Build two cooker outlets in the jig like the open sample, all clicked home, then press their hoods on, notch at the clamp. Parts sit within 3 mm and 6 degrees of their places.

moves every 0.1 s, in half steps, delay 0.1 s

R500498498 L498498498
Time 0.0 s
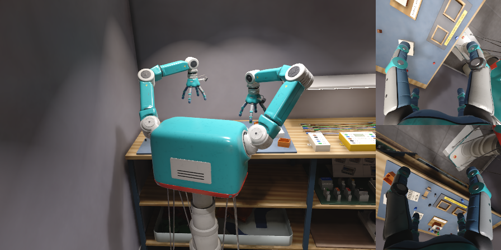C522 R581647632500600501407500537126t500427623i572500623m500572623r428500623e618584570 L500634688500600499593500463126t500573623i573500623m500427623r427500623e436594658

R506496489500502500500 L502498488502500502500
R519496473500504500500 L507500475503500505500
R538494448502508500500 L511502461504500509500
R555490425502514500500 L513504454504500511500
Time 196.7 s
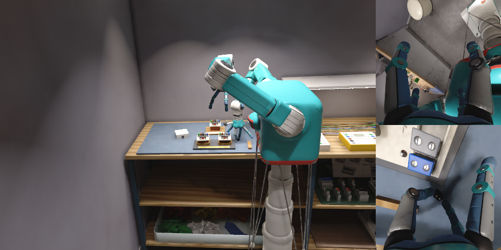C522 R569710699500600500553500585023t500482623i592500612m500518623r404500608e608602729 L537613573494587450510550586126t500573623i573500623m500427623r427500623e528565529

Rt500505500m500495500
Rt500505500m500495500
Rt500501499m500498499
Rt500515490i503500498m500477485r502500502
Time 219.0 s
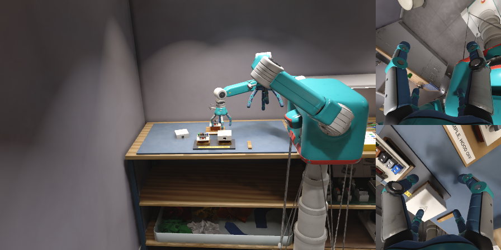C522 R542688707500600499600500504098t500444623i555500623m500555623r445500623e613626717 L581613569494587450510550586126t500573623i573500623m500427623r427500623e571565524

R481506594502476500500
R486516567502484500500
R493518539502490502500
R497512518
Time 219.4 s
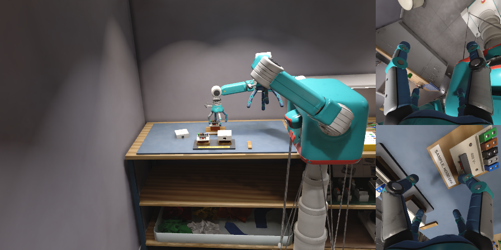C522 R538690724501600499598499518098t500444623i555500623m500555623r445500623e610627714 L581613569494587450510550586126t500573623i573500623m500427623r427500623e571565524

hold
hold
hold
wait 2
B506500500
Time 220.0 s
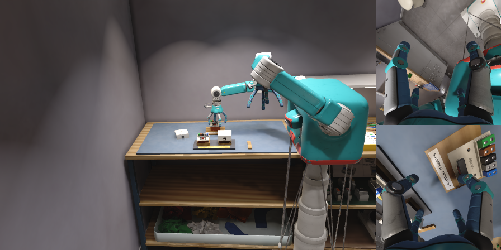C522 R538691726500600500598500520098t500444623i555500623m500555623r445500623e609628714 L581613569494587450510550586126t500573623i573500623m500427623r427500623e571565524

B518500500
B531500500
B541500500
B550500500
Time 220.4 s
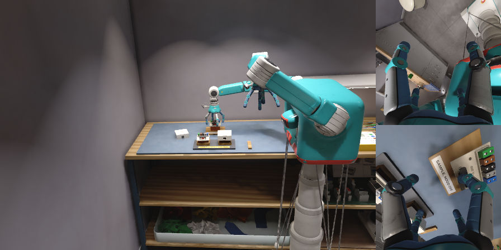C522 R531691726500600500598501520098t500444623i555500623m500555623r445500623e602628715 L574613569494587450510550586126t500573623i573500623m500427623r427500623e564565525

B558500500
B562500500
B563500499
B562500499
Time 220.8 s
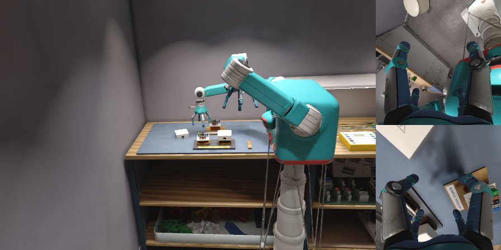C522 R507691729500600500598500520098t500444623i555500623m500555623r445500623e578628717 L550613572494587450510550586126t500573623i573500623m500427623r427500623e540565527

B556500499
B548500499
R506494499500500500500 B539500499
B527500499
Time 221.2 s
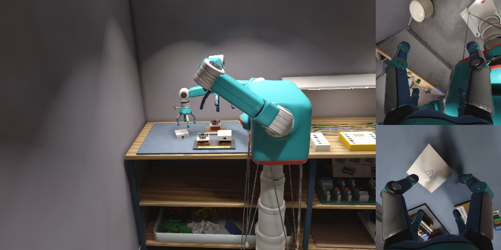C522 R482692731500600500598500520098t500444623i555500623m500555623r445500623e554628720 L525613575495587450510550586126t500573623i573500623m500427623r427500623e516565530

B514500499
hold
hold
hold
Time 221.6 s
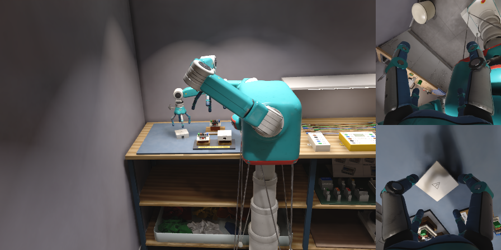C522 R476691732500600500598500519098t500444623i555500623m500555623r445500623e547628721 L518613575494587450510550586126t500573623i573500623m500427623r427500623e509565531

R498500500
hold
hold
hold
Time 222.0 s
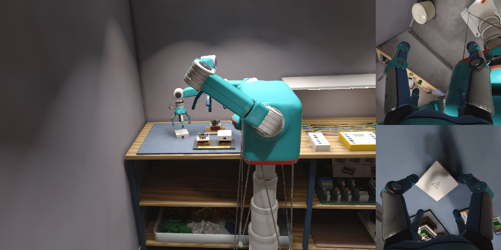C522 R475692732500600500598500520098t500444623i555500623m500555623r445500623e546628721 L518613576494587450510550586126t500573623i573500623m500427623r427500623e508565531

hold
hold
R494518497
R492540497500498500500
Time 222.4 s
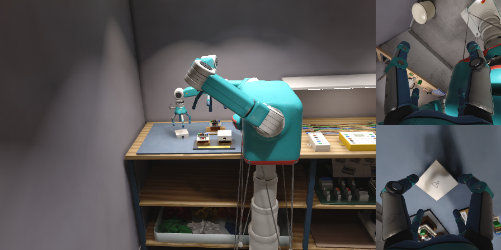C522 R476691732500600500598500519098t500444623i555500623m500555623r445500623e547628721 L518613575494587450510550586126t500573623i573500623m500427623r427500623e509565531

R492556497
R496558499
R500548498
R502532498t500505500i496500500m500495500r505500500
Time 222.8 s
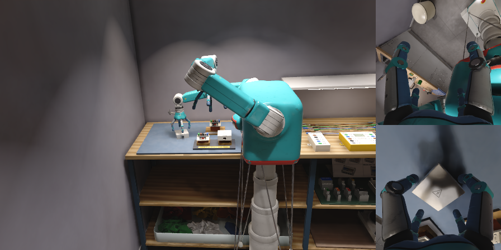C522 R474702732501600499598500520098t500444623i555500623m500555623r445500623e543633717 L518613575494587450510550586126t500573623i573500623m500427623r427500623e509565531

R502516500t500506500i495500500m500494500
Ri495500500r506500500
R502498500i495500500m500494500r506500500
Ri495500500m500494500r505500500
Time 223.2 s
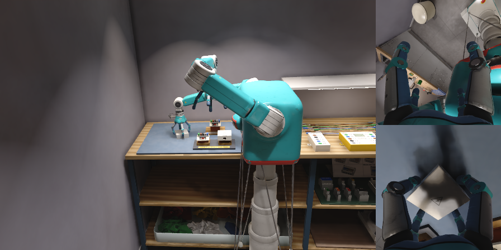C522 R474707732501600500598500520088t500449623i552500623m500551623r449500623e542636716 L518613575494587450510550586126t500573623i573500623m500427623r427500623e509565531

Rt500501500i495500500r505500500
Rt500503500i499500500m500500501r501500500
Rt500499500m500499500
Rt500508500i486500499m500485499r515500499
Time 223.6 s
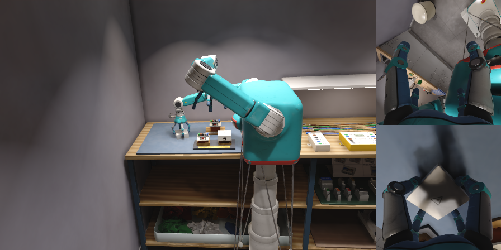C522 R474708732500600500598500520085t500450623i549500623m500549623r451500623e543636716 L518613575494587450510550586126t500573623i573500623m500427623r427500623e509565531

Rt500518498i472500495m500470494r528500495
Rt500526496i462500490m500463490r537500490
hold
hold
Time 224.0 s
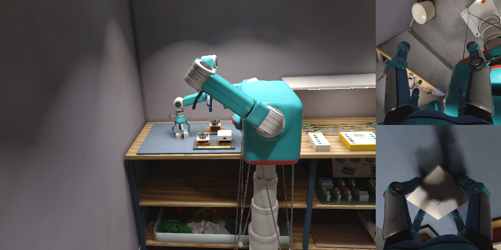C522 R474708732500600500598500520081t500452623i548500623m500546623r453500623e543636716 L518613575494587450510550586126t500573623i573500623m500427623r427500623e509565531

R500496500
R498496500
hold
hold
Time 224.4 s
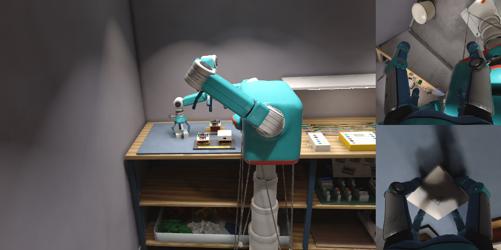C522 R474707732500600500598500520081t500452623i547500623m500546623r453500623e542636716 L518613575494587450510550586126t500573623i573500623m500427623r427500623e509565531

hold
R502474498
R505448495
R517418483500506500500
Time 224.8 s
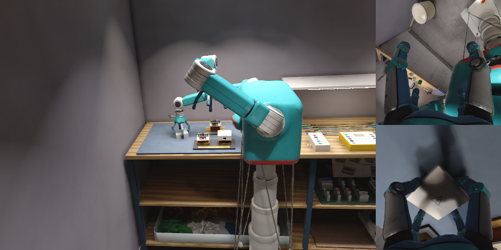C522 R474706732501600500598500520081t500452623i547500623m500546623r453500623e543635716 L518613575494587450510550586126t500573623i573500623m500427623r427500623e509565531

R535404464500510500500
R558418441500514500500
R573446422500516500500
R584468410500516500500
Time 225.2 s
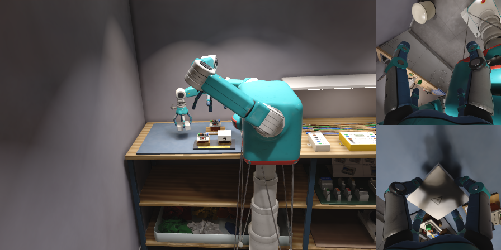C522 R481688724500600500599500514081t500452623i547500623m500546623r453500623e553625724 L518613575494587450510550586126t500573623i573500623m500427623r427500623e509565531

R587480404498518500500
R589486405498518498500
R588490407498516498500
R581496411498514500500
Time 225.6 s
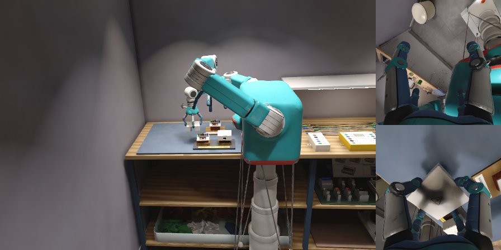C522 R498684704500600501600500501081t500452623i547500623m500546623r453500623e565618729 L518613575494587450510550586126t500573623i573500623m500427623r427500623e509565531

R572502420498512500500
R554510441
R531516465498504500500
R515512484
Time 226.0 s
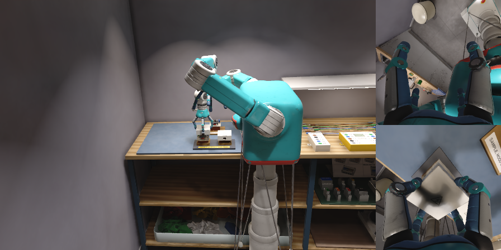C522 R513684688500600500600500493081t500452623i547500623m500546623r453500623e570617730 L518613575494587450510550586126t500573623i573500623m500427623r427500623e509565531

hold
hold
hold
R492502511
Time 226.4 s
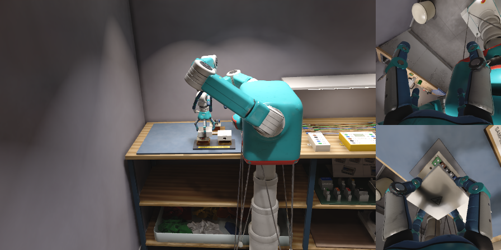C522 R515686686500600500600500492081t500452623i547500623m500546623r453500623e570618730 L518613575494587450510550586126t500573623i573500623m500427623r427500623e509565531

R484506519
R482508523498498498500
R482508521
R490514512
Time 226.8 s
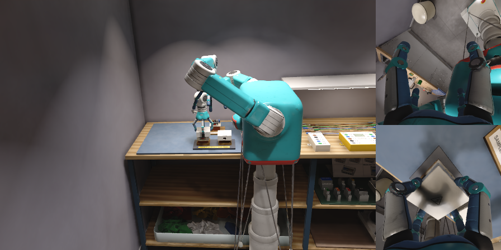C522 R511688690501600499600499492081t500452623i547500623m500546623r453500623e569619730 L518613575494587450510550586126t500573623i573500623m500427623r427500623e509565531

R497520504
R502522500
R502522500
R502518500
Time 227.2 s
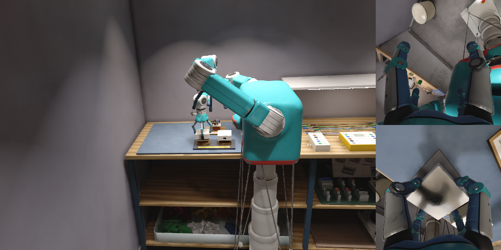C522 R511693691501600499600499493081t500452623i547500623m500546623r453500623e569621730 L518613575494587450510550586126t500573623i573500623m500427623r427500623e509565531

R502514498
R500508498
hold
R500502500
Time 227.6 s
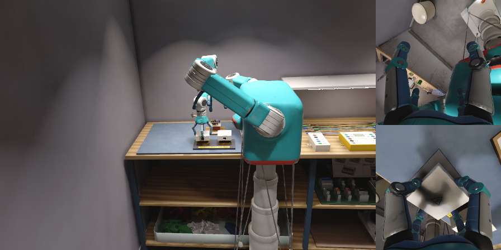C522 R511695691501600499600499493081t500453623i547500623m500547623r453500623e568623730 L518613575494587450510550586126t500573623i573500623m500427623r427500623e509565531

hold
R500504500t500528494i459499487m500459487r541499487
R502510500t500534490i451499481m500452480r548499480
R502516500i450499479m500450479r549499479
R502524500t500535490
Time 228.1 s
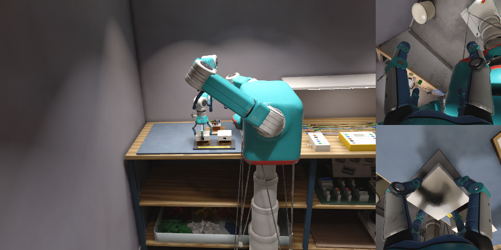C522 R511695691500600499600500493080t500453623i547500623m500546623r454500623e568623730 L519613575494587450510550586126t500573623i573500623m500427623r427500623e509565531

R504530501
hold
hold
R502516500
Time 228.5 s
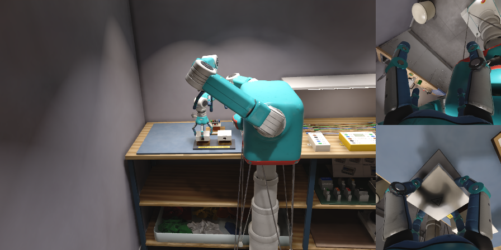C522 R511696691500600500600500493080t500453623i547500622m500546622r454500622e568623730 L519613575494587450510550586126t500573623i573500623m500427623r427500623e509565531

R500504500
R500504500
hold
hold
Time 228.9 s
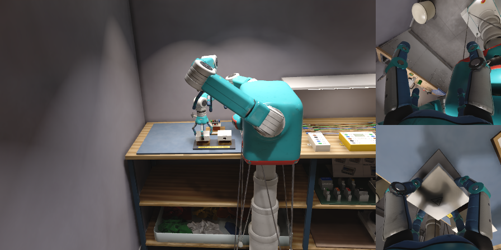C522 R511696691501600499600499493080t500453623i547500623m500546623r454500622e568623730 L518613575494587450510550586126t500573623i573500623m500427623r427500623e509565531

R500502500t500518497i472500494m500472494r528500494
R500500500t500501500i500500501m500500501r500500501
Rt500499500i501500500m500501500r499500500
Rt500498500i502500500m500502500r498500500
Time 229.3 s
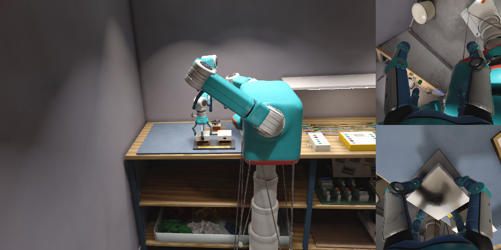C522 R511696691501600499600499493083t500452623i549500623m500548623r452500623e568623730 L518613575494587450510550586126t500573623i573500623m500427623r427500623e509565531

Rt500497500i503500500m500502500r497500500
R500500500t500493500i507500500m500506500r493500500
Rm500507500
Rt500496500i504500500m500505500
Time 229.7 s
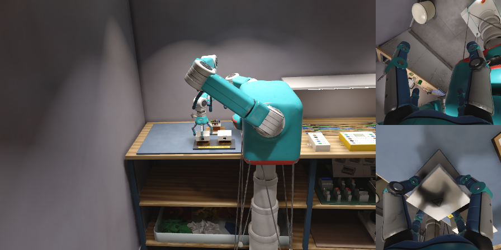C522 R510696691501600499600499493092t500447623i553500623m500552623r447500623e568623730 L518613575494587450510550586126t500573623i573500623m500427623r427500623e509565531

Ri501500500m500502500r498500500
hold
hold
R502494500
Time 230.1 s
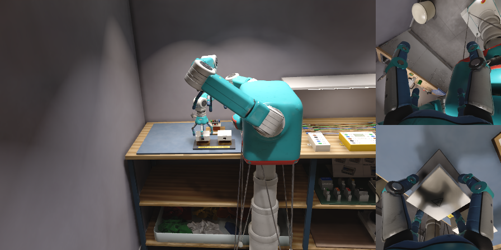C522 R510696691501600499600499493098t500445623i556500623m500556623r444500623e568623730 L518613575494587450510550586126t500573623i573500623m500427623r427500623e509565531

R502480500
R502460500t500497500i503500500m500503500r497500500
R500432500t500488500i512500500m500511500r488500500
R500412500t500484501i517500500m500517500r483500500
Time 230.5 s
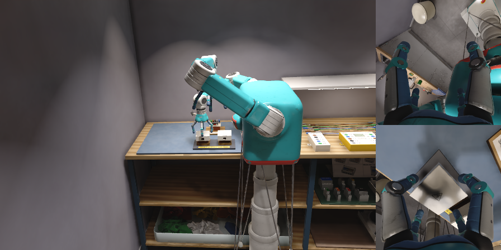C522 R511690691501600499600499493101t500443623i557500623m500557623r443500623e569621730 L518613575494587450510550586126t500573623i573500623m500427623r427500623e509565531

R500410500m500514500
R502420500t500493500r493500500
R502438500
R500456500
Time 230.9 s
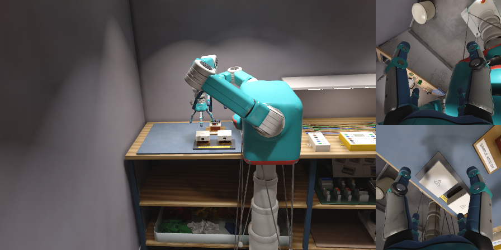C522 R510672691501600499600499493126t500428623i573500623m500573623r427500623e570612731 L518613575494587450510550586126t500573623i573500623m500427623r427500623e509565531

R500476500
hold
hold
hold
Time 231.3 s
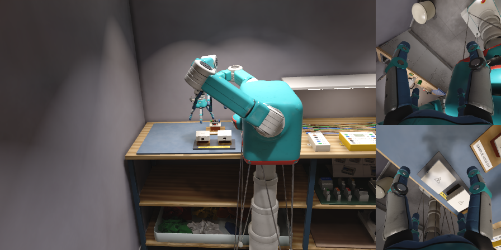C522 R510668691501600499600499493126t500427623i573500623m500573623r427500623e571610730 L518613575494587450510550586126t500573623i573500623m500427623r427500623e509565531

hold
hold
R502500500
hold
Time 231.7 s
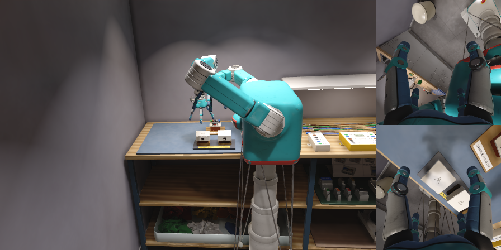C522 R510669691501600499600499493126t500427623i573500623m500573623r427500623e571610730 L518613575494587450510550586126t500573623i573500623m500427623r427500623e509565531

hold
hold
hold
hold
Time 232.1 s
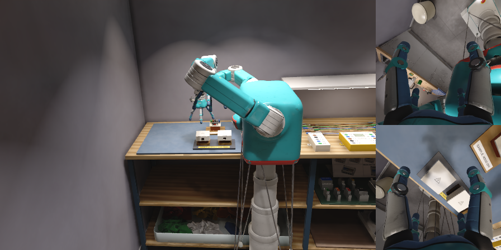C522 R510669691501600499600499493126t500427623i573500623m500573623r427500623e571610730 L518613575494587450510550586126t500573623i573500623m500427623r427500623e509565531

hold
hold
hold
hold
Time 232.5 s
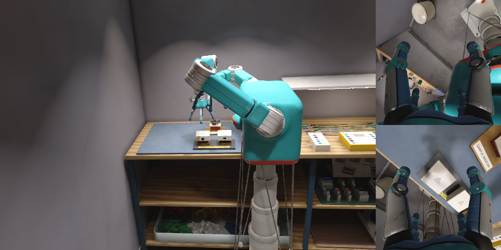C522 R510669691501600499600499493126t500427623i573500623m500573623r427500623e571610730 L518613575494587450510550586126t500573623i573500623m500427623r427500623e509565531

hold
hold
hold
hold
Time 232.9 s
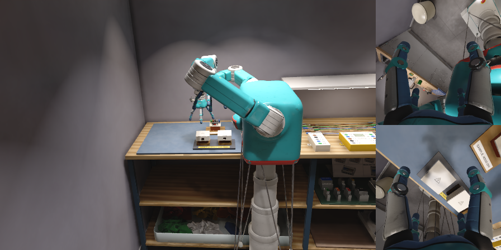C522 R510669691501600499600499493126t500427623i573500623m500573623r427500623e571610730 L518613575494587450510550586126t500573623i573500623m500427623r427500623e509565531

hold
hold
hold
hold
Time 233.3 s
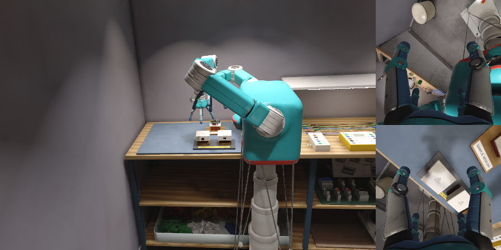C522 R510669691501600499600499493126t500427623i573500623m500573623r427500623e571610730 L518613575494587450510550586126t500573623i573500623m500427623r427500623e509565531

done
